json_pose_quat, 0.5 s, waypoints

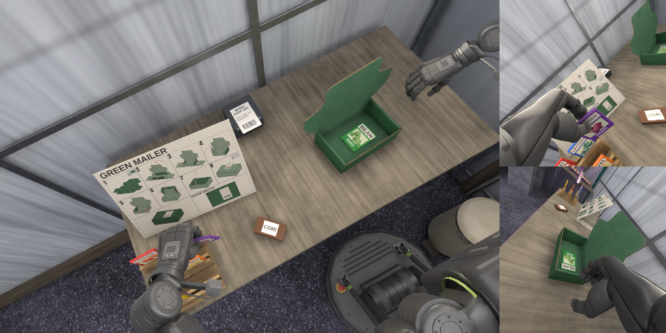R 490 -228 168, 1 7 -100, 27 96 7, 42, tips 15 19 125, 21 75 125, 4 75 125, -12 76 121, -27 78 109. L 381 572 277, 17 -14 -98, -91 35 -21, 2, tips 16 -36 125, 23 -55 125, 7 -53 126, -10 -42 56, -22 -41 51. Base. Camera 178 430 1008, 39 -8 -92, -44 -89 -11
{"right": {"position": [0.490, -0.228, 0.168], "rotation": [0.002, 0.135, 0.990, 0.034], "gripper": 0.042, "thumb": [0.015, 0.019, 0.125], "index": [0.021, 0.075, 0.125], "middle": [0.004, 0.075, 0.125], "ring": [-0.012, 0.076, 0.121], "little": [-0.027, 0.078, 0.109]}, "left": {"position": [0.381, 0.572, 0.277], "rotation": [0.031, -0.562, 0.820, -0.105], "gripper": 0.002, "thumb": [0.016, -0.036, 0.125], "index": [0.023, -0.055, 0.125], "middle": [0.007, -0.053, 0.126], "ring": [-0.010, -0.042, 0.056], "little": [-0.022, -0.041, 0.051]}, "base": [0.000, 0.000, 0.000]}

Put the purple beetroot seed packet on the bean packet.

{"right": {"position": [0.490, -0.229, 0.168], "rotation": [0.001, 0.135, 0.990, 0.035], "thumb": [0.015, 0.019, 0.124], "middle": [0.004, 0.076, 0.125], "ring": [-0.013, 0.075, 0.121], "little": [-0.027, 0.077, 0.109]}, "left": {"position": [0.409, 0.380, 0.259], "rotation": [0.026, -0.374, 0.909, -0.179], "gripper": 0.000, "thumb": [0.016, -0.050, 0.120], "index": [0.023, -0.050, 0.123], "middle": [0.006, -0.045, 0.122], "little": [-0.021, -0.041, 0.051]}}
